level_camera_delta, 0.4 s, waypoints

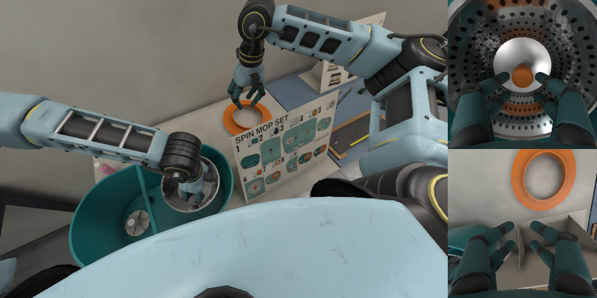R 70 361 377, 2 100 0, 96 -2 29, 24, tips 18 -20 131, 19 20 131, -19 21 131, -19 -21 132. L -80 471 123, -1 100 0, 19 0 98, 39, tips 19 28 131, 19 -28 131, -19 -27 131, -19 27 131. Base. Camera 612, 0 88 47, 100 0 0

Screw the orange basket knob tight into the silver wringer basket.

R500500500500500500499t500500500i500500500m500500500r500500500 L500500501501496500497t500494500i500506500m500506500r500495500 B500500500
